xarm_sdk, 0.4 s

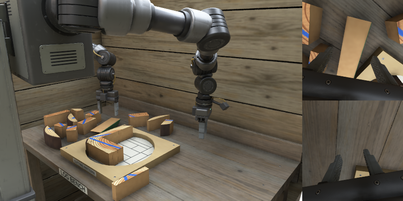R 583 -209 109, 0 0 -100, -87 -49 0, 48. L 445 322 93, 0 0 -100, 48 -88 0, 86. Base. Camera -213 -854 556, 60 74 -29, 77 -63 -1
right.set_servo_cartesian([583.1, -208.7, 109.3, -180.0, 0.1, -60.5])
right.set_gripper_position(372)
left.set_servo_cartesian([444.6, 322.0, 93.1, 179.9, 0.2, 28.7])
left.set_gripper_position(667)
base.move(0.0, 0.0, 0.0)

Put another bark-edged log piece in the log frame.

right.set_servo_cartesian([583.3, -208.6, 109.2, -180.0, 0.1, -60.5])
left.set_servo_cartesian([443.3, 321.3, 32.4, 179.8, -0.1, 29.2])
